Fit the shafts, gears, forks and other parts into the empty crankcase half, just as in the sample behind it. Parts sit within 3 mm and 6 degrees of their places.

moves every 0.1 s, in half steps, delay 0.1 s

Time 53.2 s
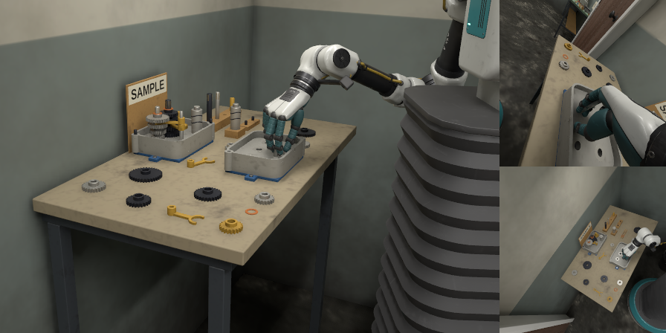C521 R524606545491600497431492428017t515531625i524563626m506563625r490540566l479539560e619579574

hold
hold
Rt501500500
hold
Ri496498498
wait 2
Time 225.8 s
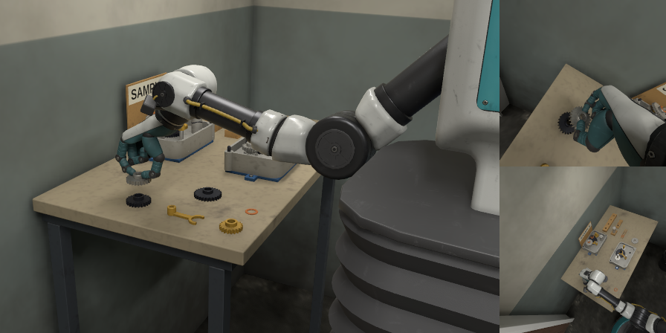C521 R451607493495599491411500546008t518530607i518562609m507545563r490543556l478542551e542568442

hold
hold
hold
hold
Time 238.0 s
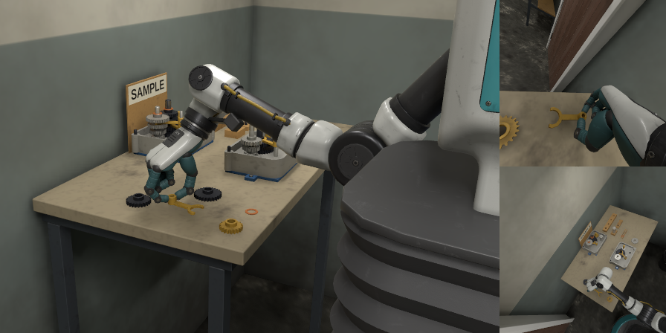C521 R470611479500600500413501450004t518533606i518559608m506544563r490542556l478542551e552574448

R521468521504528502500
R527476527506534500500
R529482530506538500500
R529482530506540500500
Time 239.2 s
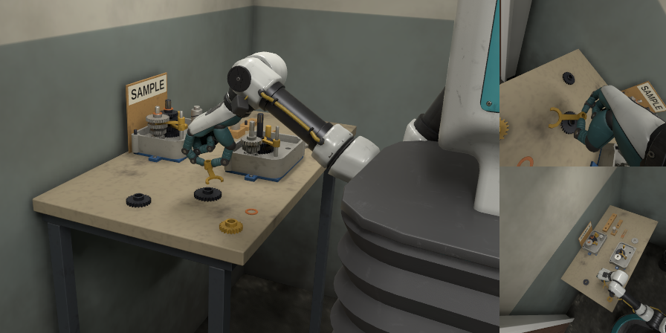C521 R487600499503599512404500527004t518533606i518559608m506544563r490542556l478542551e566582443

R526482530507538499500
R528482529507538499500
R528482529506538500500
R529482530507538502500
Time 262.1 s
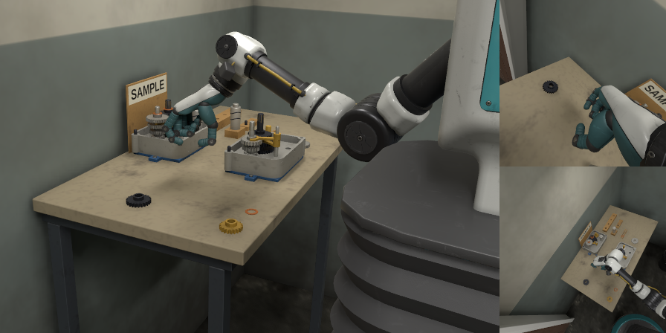C521 R471599509499599487401500511018t517524606i517570607m506544574r490541566l479539560e555568465

R428524419499492501500
R430526421500490500500
R435532424500490500500
R451540445
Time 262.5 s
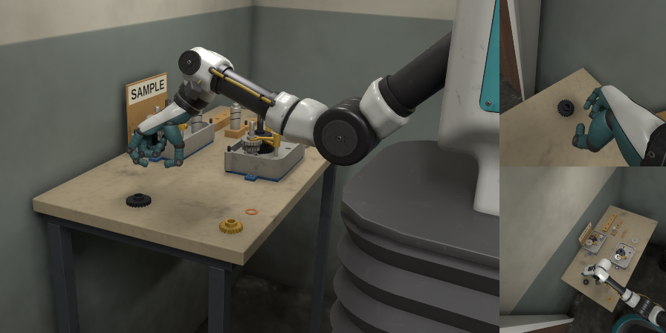C521 R456605493500599486400501504018t517524606i517570607m506544574r490541566l479539560e543565454

R474546467501498501500
R491530487
hold
hold
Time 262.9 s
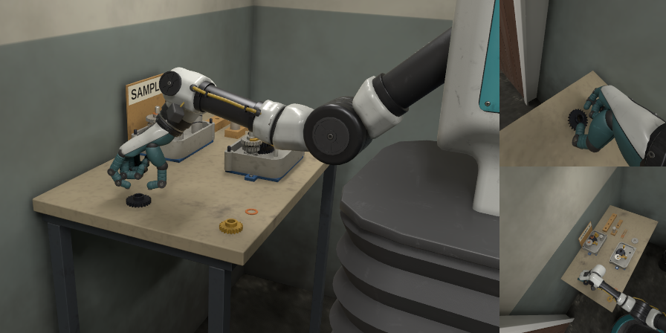C521 R452612489500599487400500503018t517524606i517570607m506544574r490541566l479539560e541565451

R503496497500500500500
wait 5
R500498500
hold
hold
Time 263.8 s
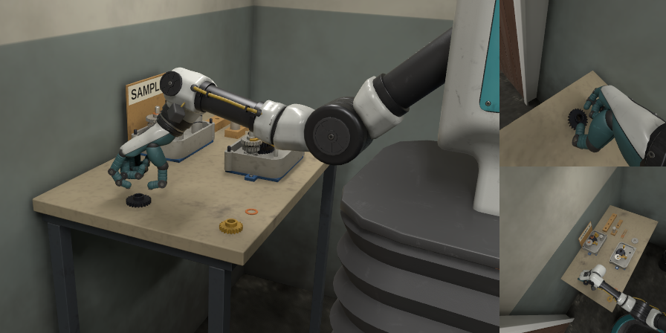C521 R452612489500599487400500503018t517524606i517570607m506544574r490541566l479539560e541565451

hold
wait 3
R499510499
R497524500
R499524499499500501500
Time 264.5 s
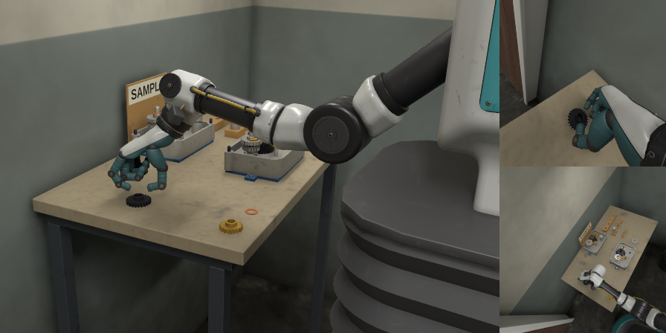C521 R452614489500599486400500503018t517524606i517570607m506544574r490541566l479539560e541564451

R500516497
R501506499
hold
hold
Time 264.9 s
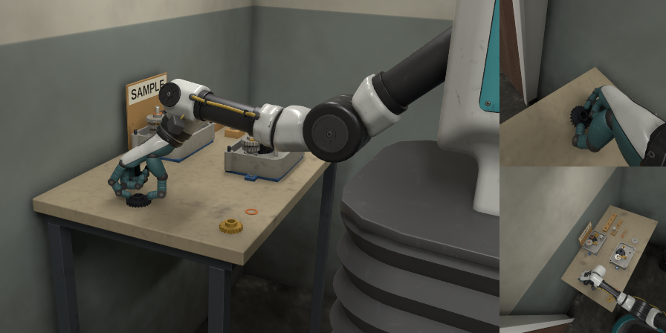C521 R452617489499599486400500503018t517524606i517570607m506544574r490541566l479539560e541564452

R500496497
hold
Rt501505500i501495500
R500498497
Ri501495500
Ri500495500
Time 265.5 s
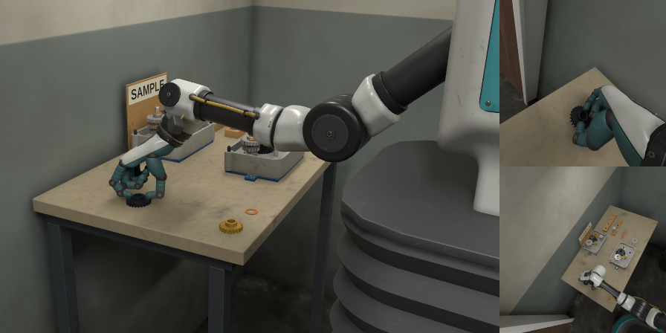C521 R452618489499599486400500503011t517528606i518566608m506544574r490541566l479539560e541564452

Ri500495500
Rt500501500i500501500
Ri501497499
Rt501509497i502491496m500500498r500500498l500501498
Rt501515493i503484491m500500497r500500497l501500497
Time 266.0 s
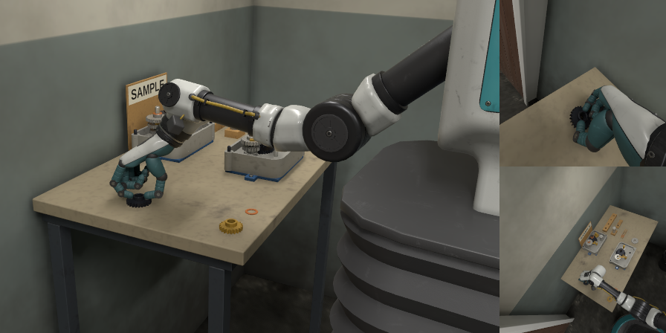C521 R452618489499599486400500503009t517529606i518563608m506544574r490541566l479539560e541564452

Rt502517492i503483491m500500497l501500497
Rt502518491i503482490m500500497r500500497l501501497
Rt502519491m500500497r500500497l501500497
R501496499m500500497l500500498
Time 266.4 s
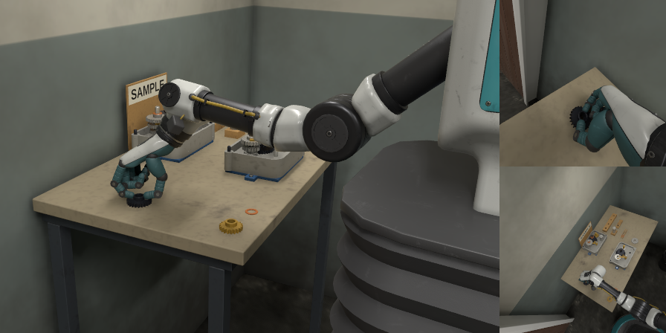C521 R452618489499599486400500503008t518530606i518562608m506544570r490541562l479540556e541564452

R500490497m500500497r500500497l500500498
R500478497
R500462497i503481489m500500497r500501497l500501498
R501460499
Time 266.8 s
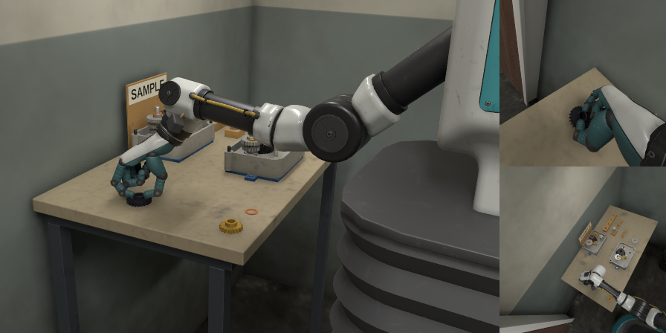C521 R452615489499599486400500503007t519530607i518562608m506544567r490541559l479540554e541564452

Rm500500497r500501498l500501498
R500490497
hold
Rm500501499r499501499l500501499
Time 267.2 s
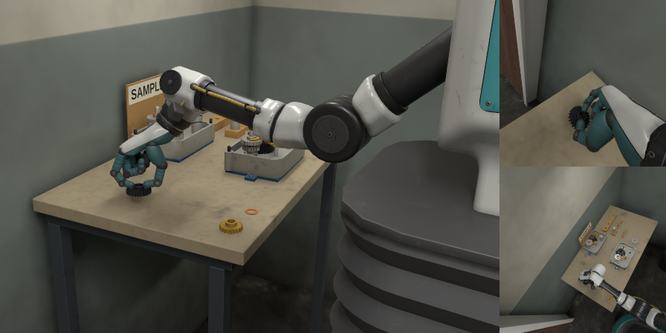C521 R452611489499599486400500503007t518531607i520562609m506544563r490542557l478541551e541564452

R503492500
R509470508
R521448521503502500500
R541444544507504505500
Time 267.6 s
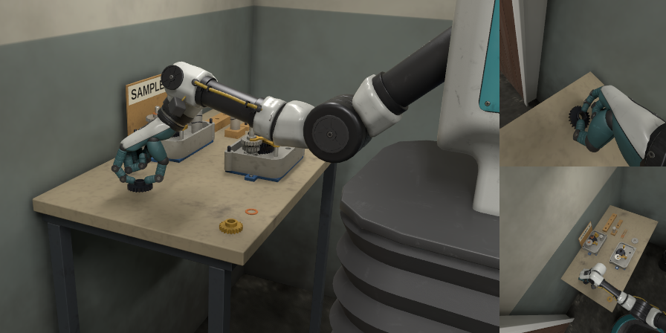C521 R453606492499599486400500504008t518531607i520562609m506545563r490542556l478542551e542565453

R560454565510504505500
R569460578510504505500
R570462579508504506500
R569464578508504506500
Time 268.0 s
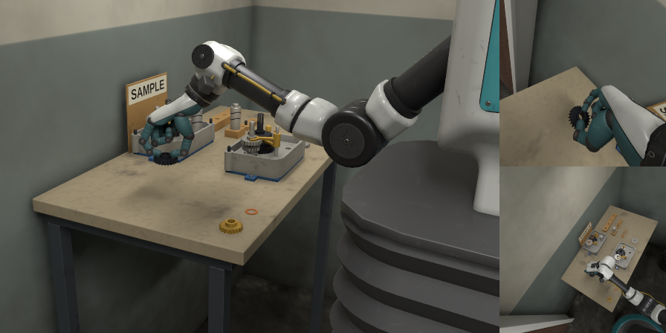C521 R467598507494600493400495507008t518531607i520562609m506545563r490542556l478542551e553569462

R569464578510504505500
R569464578511504506500
R569464578511504506500
R569464578508504506500
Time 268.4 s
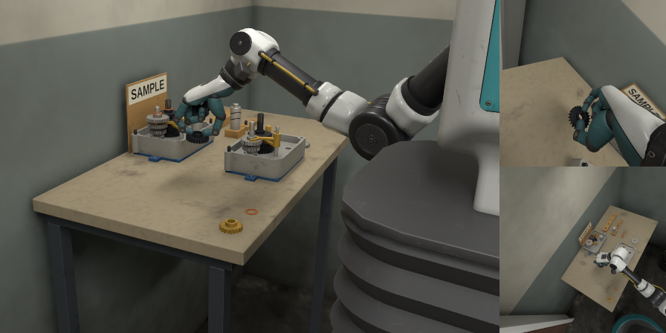C521 R481592525490599501401490509008t518531607i520562609m506545563r490542556l478542551e567569474

R569462578508504506500
R570464579510504505500
R569464578511504506500
R572464578511504506500
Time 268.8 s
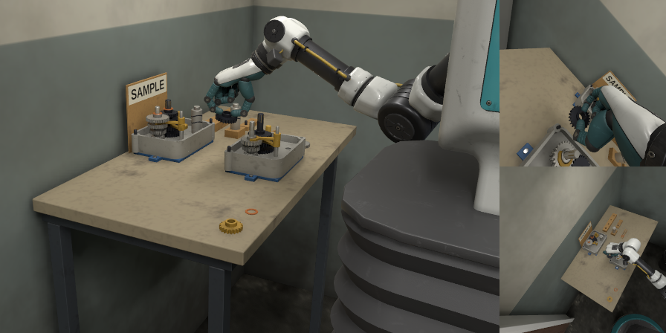C521 R495585542486599508402485511008t518531607i520562609m506545563r490542556l478542551e582563486

R569466575511504506500
R556480563507504505500
R540496545505502503500
R523502523
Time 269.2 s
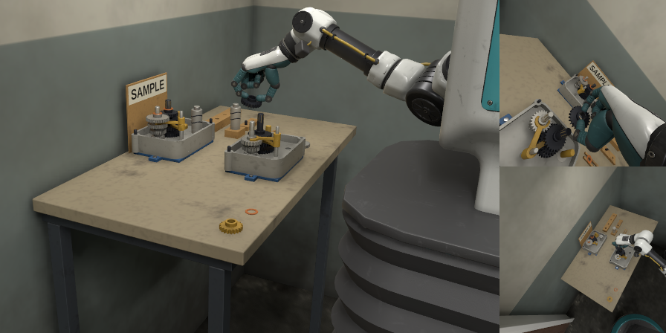C521 R507581556483598513403481512008t518531607i520562609m506545563r490542556l478542551e593557493

hold
hold
hold
hold
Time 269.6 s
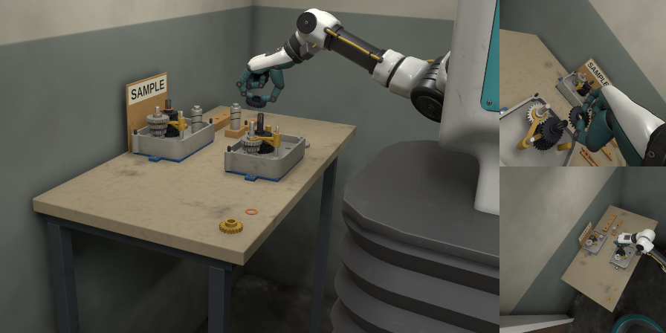C521 R508582557483597514403481512008t518531607i520562609m506545563r490542556l478542551e594556494

hold
R500496497
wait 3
R509502486501500501500
R516510475503502503500
R519514473
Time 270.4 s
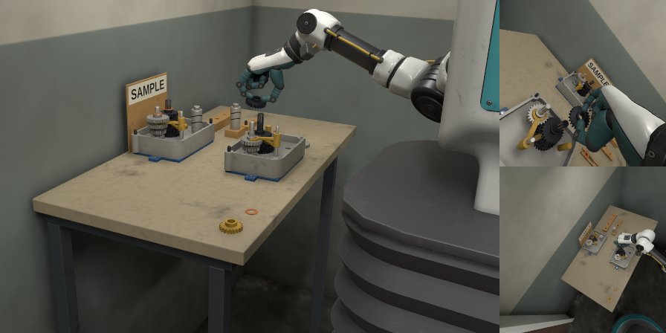C521 R508582557482597514403481512008t518531607i520562609m506545563r490542556l478542551e595557493

R516512478
R509510486
R502506493
R499502499
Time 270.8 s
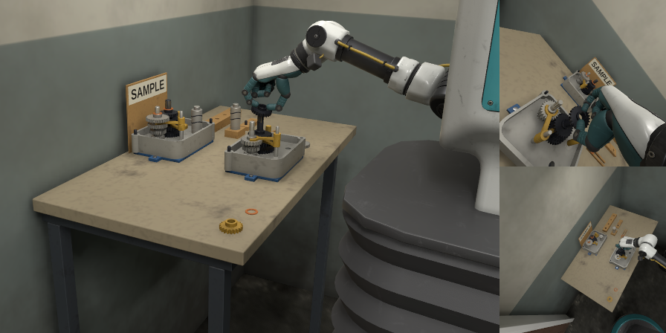C521 R511586553481597515403479513008t518531607i520562609m506545563r490542556l478542551e603558492

R497502500499500499500
R497500503489500491500t502518490i502481487r500501500
R496500504478500484500
R496498504471500480500
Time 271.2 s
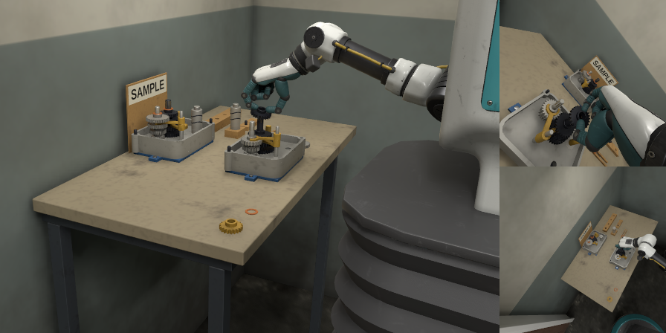C521 R511587553485598510402484514008t519531607i519562609m506545563r490543556l478542551e596558493

R496500501471500480500
R499498499482500486500
hold
hold
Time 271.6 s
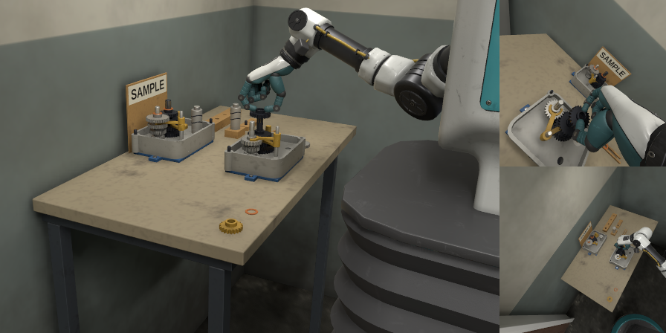C521 R510588553497600494401498515008t519531607i519562609m506545563r490543556l478542551e586555494

hold
R500494497
hold
R497494497
